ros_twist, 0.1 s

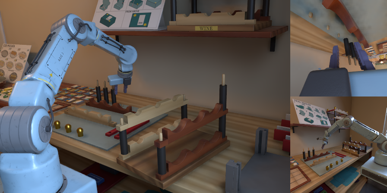R 701 249 113, 18 33 -93, -88 48 0, 35. Camera -258 -655 492, 74 60 -30, 61 -79 -6

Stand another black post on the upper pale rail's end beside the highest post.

twist: {linear: {x: 0.100, y: 0.209, z: 0.006}, angular: {x: 0.00, y: 0.00, z: 0.00}}
gripper: {position: 0.035}
